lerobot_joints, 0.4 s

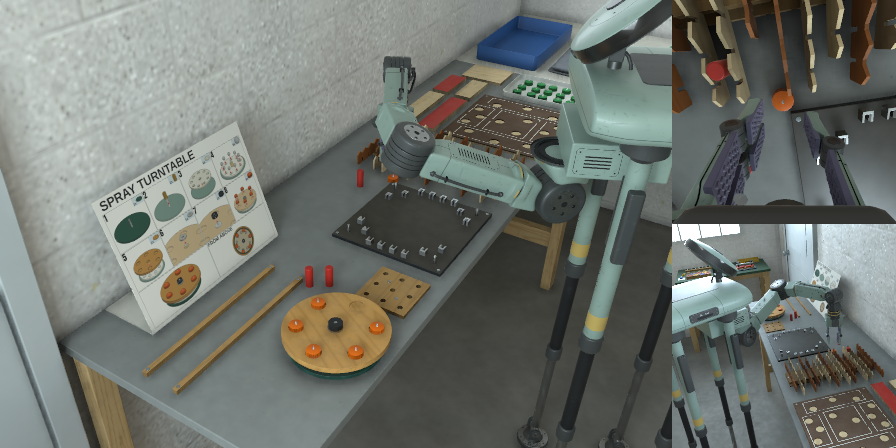R joints -20 110 81 105 -112 -94 37, 606 -272 79, -1 1 -100, -83 56 1, 40. Torso joints 605. Base. Camera 500 1400 992, 13 -82 -56, -99 -15 -1
{"j1.pos": -20.1, "j2.pos": 109.8, "j3.pos": 80.8, "j4.pos": 104.6, "j5.pos": -111.7, "j6.pos": -93.8, "j7.pos": 37.4, "grip.pos": 34, "t1.pos": 604.7, "forward.pos": 0.0, "left.pos": 0.0, "turn_left.pos": 0.0}

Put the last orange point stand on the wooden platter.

{"j1.pos": -20.3, "j2.pos": 109.3, "j3.pos": 81.0, "j4.pos": 105.1, "j5.pos": -111.1, "j6.pos": -93.2, "j7.pos": 37.1, "grip.pos": 34, "t1.pos": 604.6, "forward.pos": 0.0, "left.pos": 0.0, "turn_left.pos": 0.0}
